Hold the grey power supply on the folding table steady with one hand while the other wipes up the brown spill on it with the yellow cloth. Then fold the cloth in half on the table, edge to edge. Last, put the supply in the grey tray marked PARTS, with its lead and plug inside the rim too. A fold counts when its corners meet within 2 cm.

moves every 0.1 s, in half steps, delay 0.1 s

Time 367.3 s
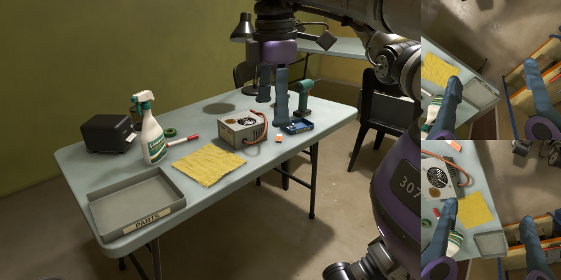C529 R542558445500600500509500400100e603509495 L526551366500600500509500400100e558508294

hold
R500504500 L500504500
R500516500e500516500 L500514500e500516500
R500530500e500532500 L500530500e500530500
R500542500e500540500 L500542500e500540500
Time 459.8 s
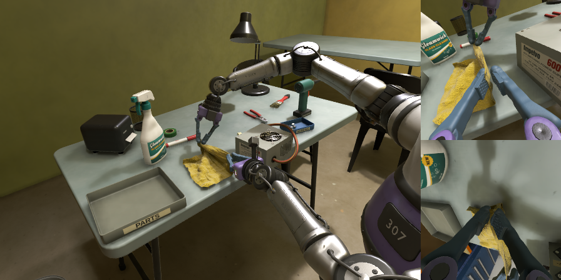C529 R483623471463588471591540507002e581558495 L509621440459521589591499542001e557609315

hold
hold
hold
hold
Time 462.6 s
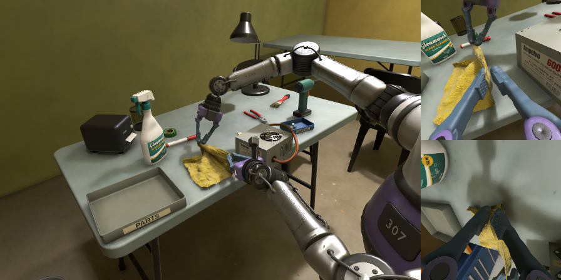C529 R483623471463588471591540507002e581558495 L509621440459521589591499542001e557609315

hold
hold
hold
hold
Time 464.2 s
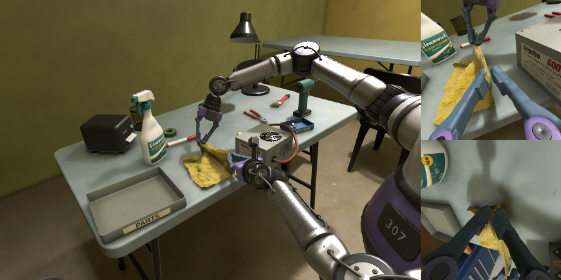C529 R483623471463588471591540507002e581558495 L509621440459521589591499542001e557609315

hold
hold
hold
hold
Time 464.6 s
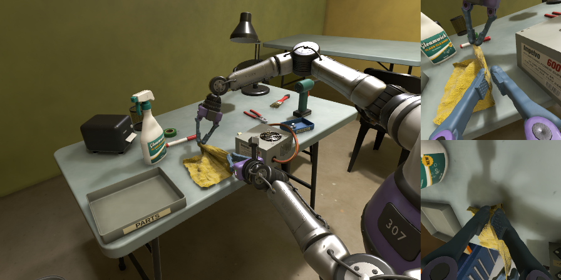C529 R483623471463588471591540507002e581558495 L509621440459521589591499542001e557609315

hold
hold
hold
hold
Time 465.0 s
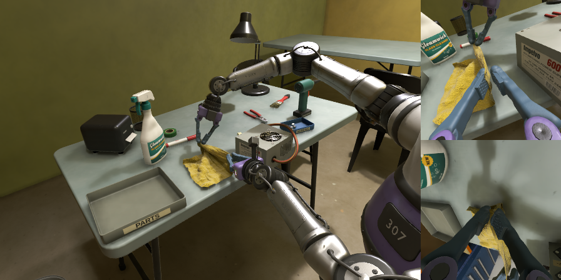C529 R483623471463588471591540507002e581558495 L509621440459521589591499542001e557609315

hold
hold
hold
hold
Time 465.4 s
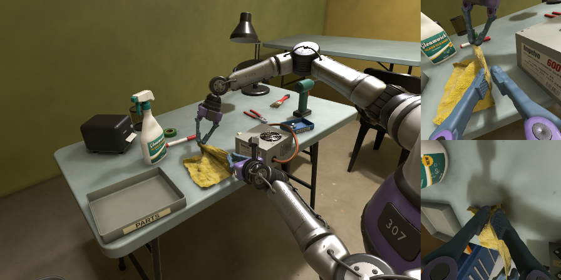C529 R483623471463588471591540507002e581558495 L509621440459521589591499542001e557609315

hold
hold
hold
hold
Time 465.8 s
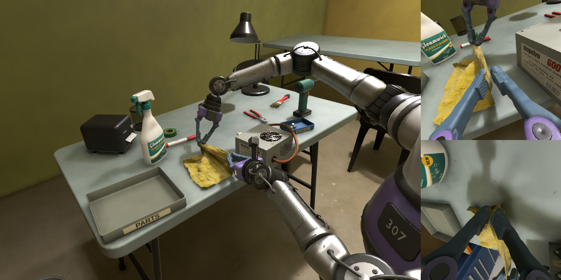C529 R483623471463588471591540507002e581558495 L509621440459521589591499542001e557609315

hold
hold
hold
hold
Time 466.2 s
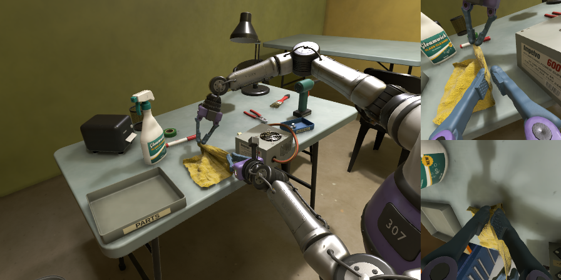C529 R483623471463588471591540507002e581558495 L509621440459521589591499542001e557609315

hold
hold
hold
hold
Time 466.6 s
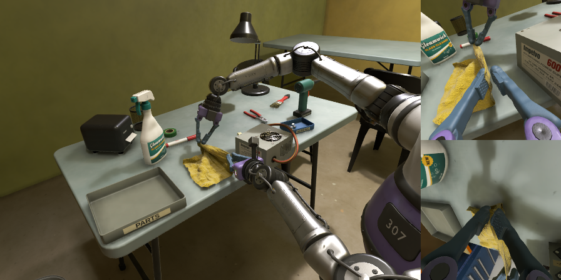C529 R483623471463588471591540507002e581558495 L509621440459521589591499542001e557609315

hold
hold
hold
hold
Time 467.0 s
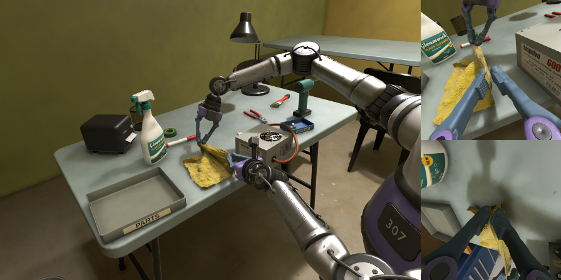C529 R483623471463588471591540507002e581558495 L509621440459521589591499542001e557609315

hold
hold
hold
hold
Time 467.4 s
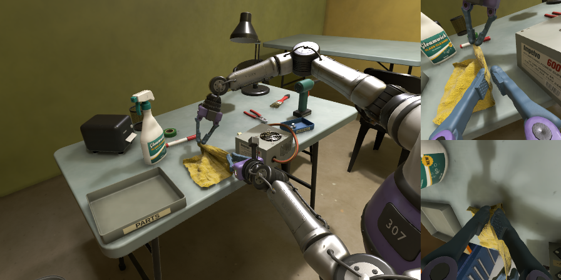C529 R483623471463588471591540507002e581558495 L509621440459521589591499542001e557609315

hold
hold
hold
hold
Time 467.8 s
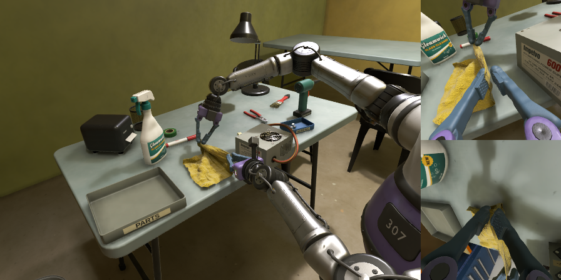C529 R483623471463588471591540507002e581558495 L509621440459521589591499542001e557609315

hold
hold
hold
hold
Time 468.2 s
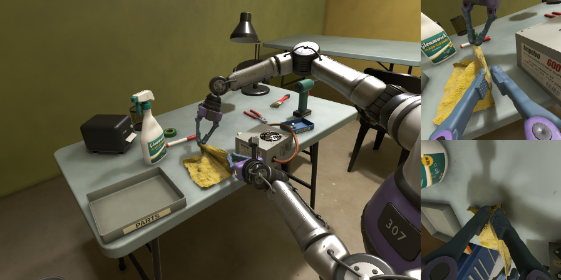C529 R483623471463588471591540507002e581558495 L509621440459521589591499542001e557609315

hold
hold
hold
hold
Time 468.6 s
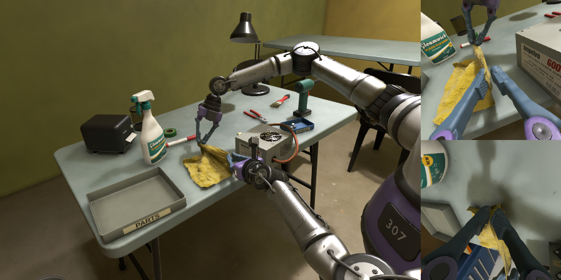C529 R483623471463588471591540507002e581558495 L509621440459521589591499542001e557609315

hold
hold
hold
hold
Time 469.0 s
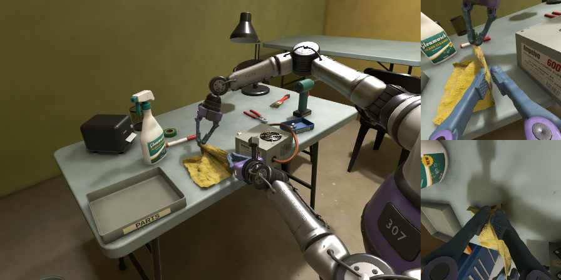C529 R483623471463588471591540507002e581558495 L509621440459521589591499542001e557609315

hold
hold
hold
hold
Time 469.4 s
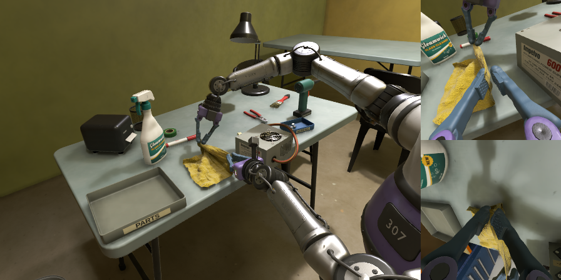C529 R483623471463588471591540507002e581558495 L509621440459521589591499542001e557609315

hold
hold
hold
hold
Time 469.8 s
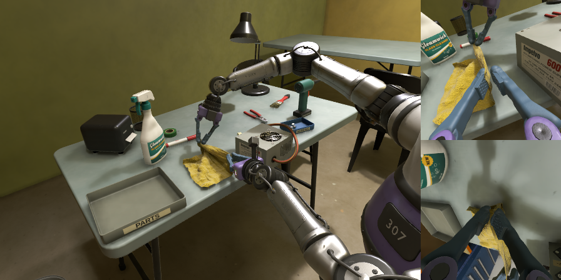C529 R483623471463588471591540507002e581558495 L509621440459521589591499542001e557609315

hold
hold
hold
hold
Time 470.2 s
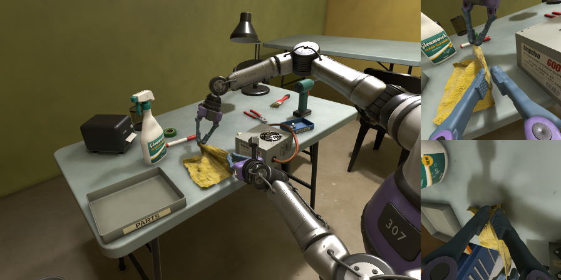C529 R483623471463588471591540507002e581558495 L509621440459521589591499542001e557609315

hold
hold
hold
hold
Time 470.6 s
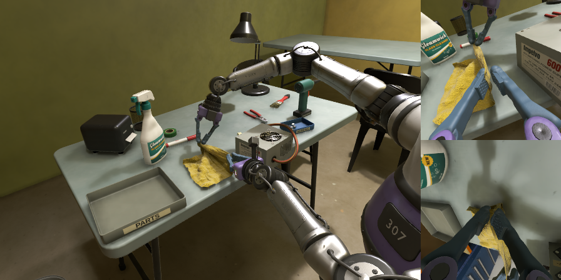C529 R483623471463588471591540507002e581558495 L509621440459521589591499542001e557609315

hold
hold
hold
hold
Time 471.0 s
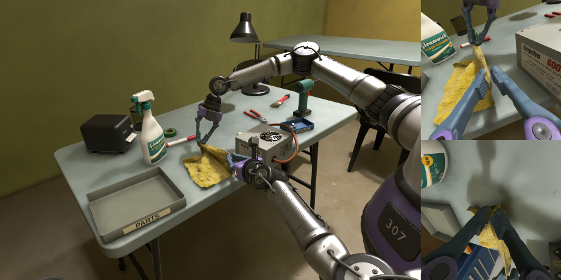C529 R483623471463588471591540507002e581558495 L509621440459521589591499542001e557609315

hold
hold
hold
hold
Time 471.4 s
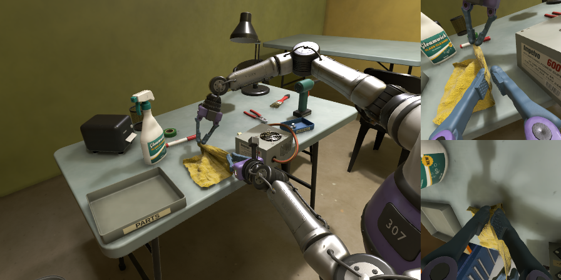C529 R483623471463588471591540507002e581558495 L509621440459521589591499542001e557609315

hold
hold
hold
hold
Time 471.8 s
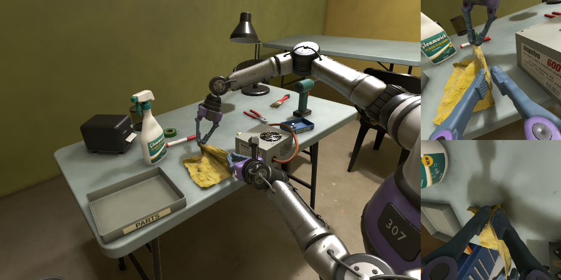C529 R483623471463588471591540507002e581558495 L509621440459521589591499542001e557609315

hold
hold
hold
hold
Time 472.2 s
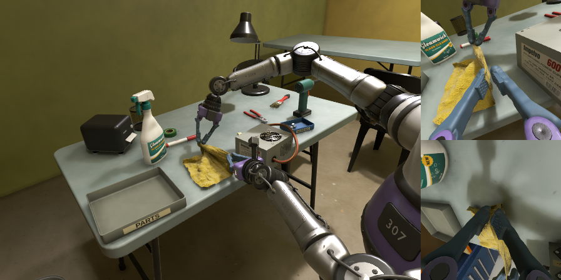C529 R483623471463588471591540507002e581558495 L509621440459521589591499542001e557609315

hold
hold
hold
hold
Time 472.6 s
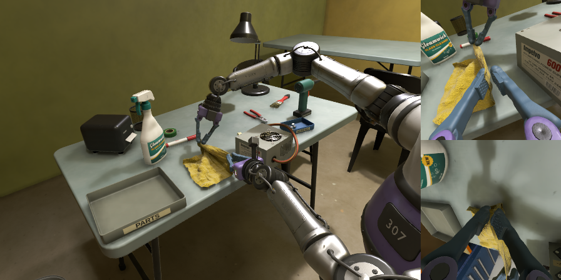C529 R483623471463588471591540507002e581558495 L509621440459521589591499542001e557609315

hold
hold
hold
hold
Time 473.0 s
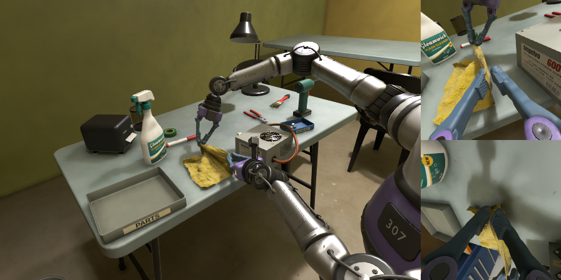C529 R483623471463588471591540507002e581558495 L509621440459521589591499542001e557609315

hold
hold
hold
hold
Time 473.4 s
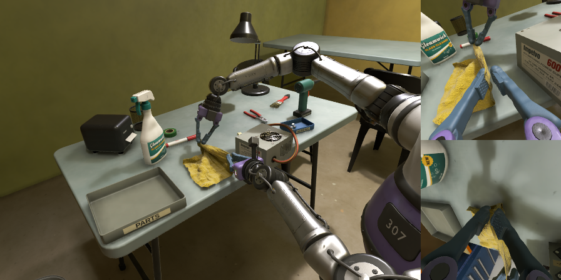C529 R483623471463588471591540507002e581558495 L509621440459521589591499542001e557609315

hold
hold
hold
hold
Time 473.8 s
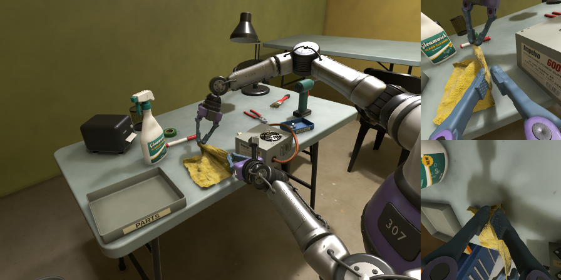C529 R483623471463588471591540507002e581558495 L509621440459521589591499542001e557609315

hold
hold
hold
hold
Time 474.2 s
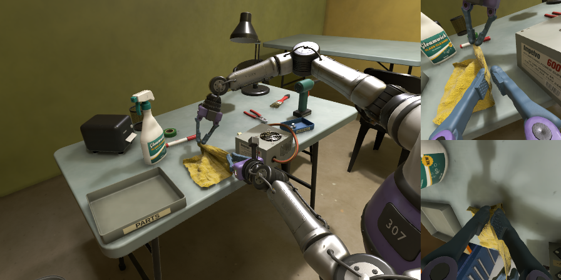C529 R483623471463588471591540507002e581558495 L509621440459521589591499542001e557609315

hold
hold
hold
hold
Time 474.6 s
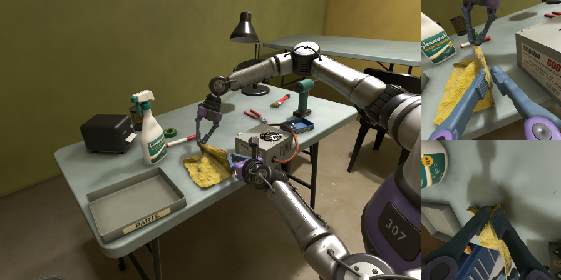C529 R483623471463588471591540507002e581558495 L509621440459521589591499542001e557609315

hold
hold
hold
hold
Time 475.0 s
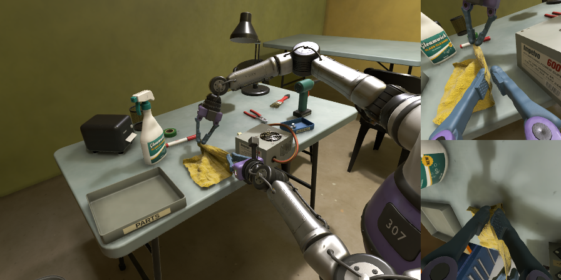C529 R483623471463588471591540507002e581558495 L509621440459521589591499542001e557609315

hold
hold
R493498489504496498500 L493498493503496494500
R486496477508494495500 L486496485507492485500
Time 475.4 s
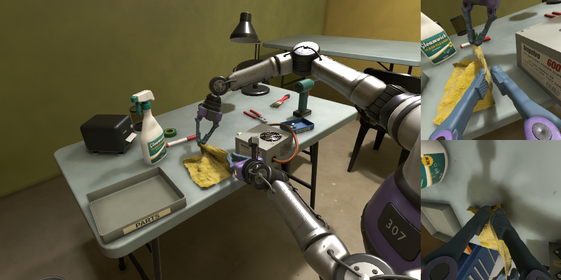C529 R483623471464589471591540507002e581558495 L509621440458521588590499543001e557609315

R481496470510492495500 L480496478508488477500
R480496466510490495500 L476494476509484473500
R480500466509490493500 L474496477511482471500e510524497
R478504466509490493500 L474498477511482471500e512524499
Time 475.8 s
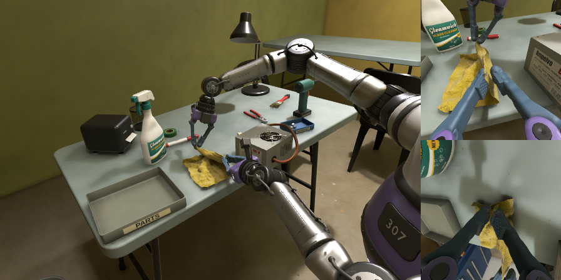C529 R479622464469592475592535516002e574554489 L504620435454523585584480551001e558611313

R480510466508492495500 L474502477511484471500e510520501
R483514468508492495500e460484460 L474506479511484471500
R481516470510492495500 L474510481511482471500
R481516470510492495500 L474514481511482471500
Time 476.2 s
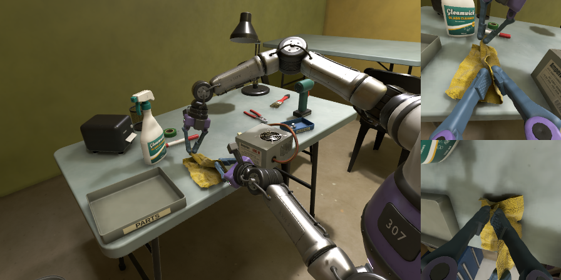C529 R474625456475595480592530524002e565552481 L499621430449527581570458558001e560616313

R485520473508492495500 L474516483511484471500
R488520477506492495500 L476520482511484471500
R490522483 L480518486509484473500
R495522490504498498500 L485516489508486477500
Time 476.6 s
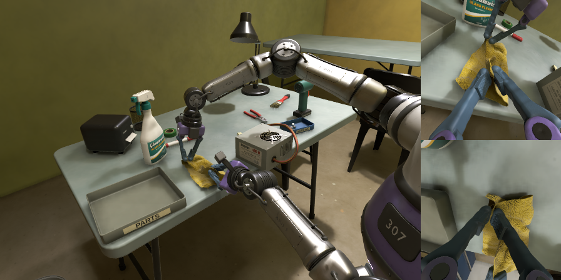C529 R471629451480596483592525531002e558552474 L493625426445533577550439561001e562619314

R496522496504498498500 L487520493506490483500
R496520500 L491522493505492487500
R492514505502498500500 L493522495503494490500
R491506509 L496520496503494492500
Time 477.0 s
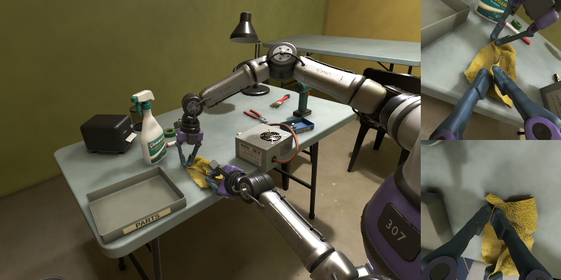C529 R470634450481597485592523532002e555554471 L491629425444536575538431562001e564621316

R489502511 L498514498501496494500
R489500513
R489502513e493500489 L500500502500500500500
R489502511e492496485
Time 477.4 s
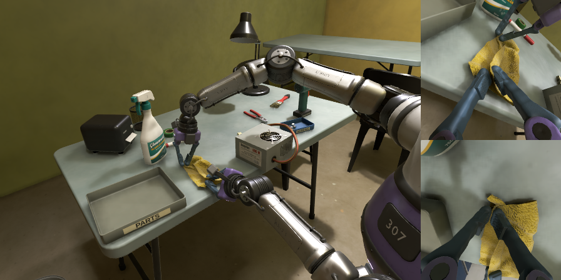C529 R468634452481597485592523533002e554556470 L490632424444537574534429562001e564622317

R493500507e491498489 L500500500
Re496500496
R500500502
hold
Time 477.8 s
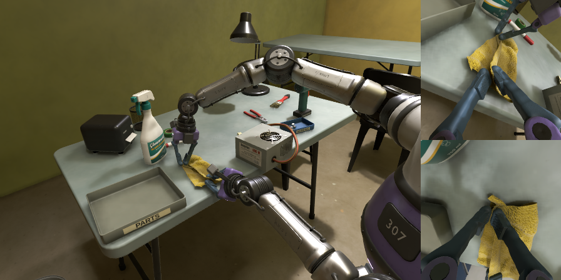C529 R466634454481597485592523533002e552555468 L490631425444537574534429562001e564622317

hold
hold
hold
hold
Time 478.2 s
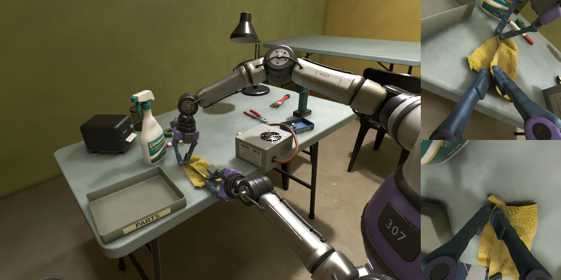C529 R466634454481597485592523533002e552555468 L490632425444537574534429562001e564622317

hold
hold
hold
hold
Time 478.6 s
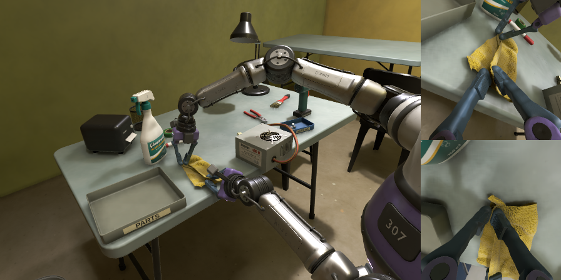C529 R466634454481597485592523533002e553555468 L490632425444537574534429562001e564622317

hold
hold
hold
hold
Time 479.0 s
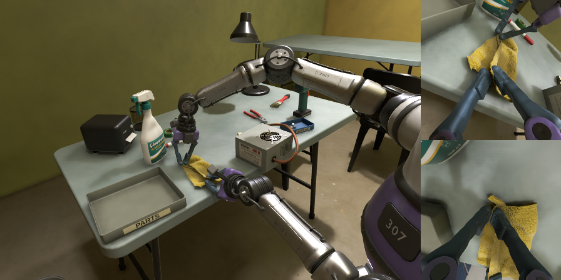C529 R466634454481597485592523533002e553555468 L490632425444537574534429562001e564622317

hold
hold
hold
hold
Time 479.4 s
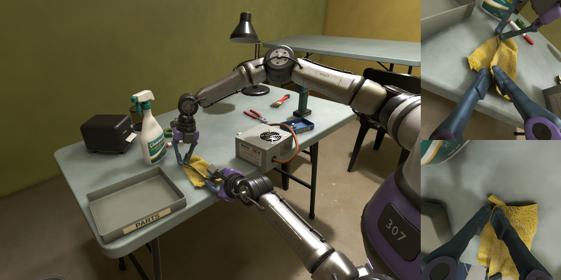C529 R466634454481597485592523533002e553555468 L490632425444537574534429562001e564622317

hold
hold
hold
hold
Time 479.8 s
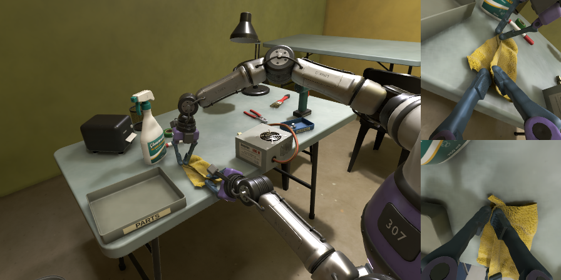C529 R466634454481597485592523533002e553555468 L490632425444537574534429562001e564622317

hold
hold
hold
hold
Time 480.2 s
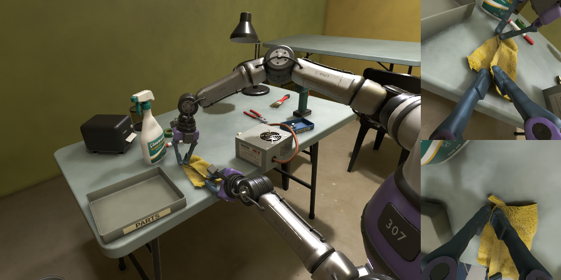C529 R466634454481597485592523533002e553555468 L490632425444537574534429562001e564622317

hold
hold
hold
hold
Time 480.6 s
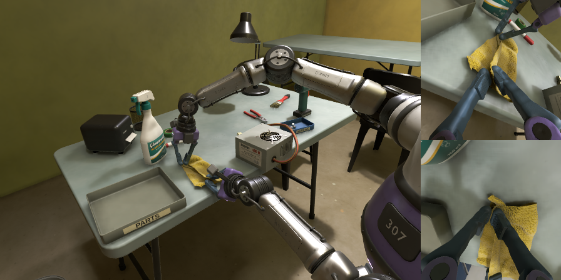C529 R466634454481597485592523533002e553555468 L490632425444537574534429562001e564622317

hold
hold
hold
hold
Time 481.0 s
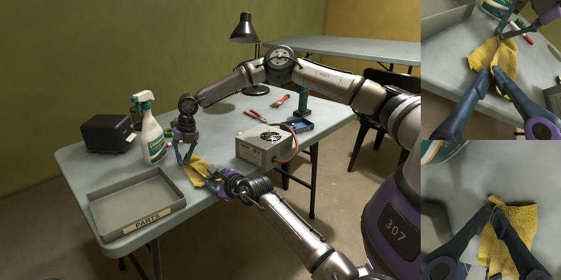C529 R466634454481597485592523533002e553555468 L490632425444537574534429562001e564622317

hold
hold
hold
hold
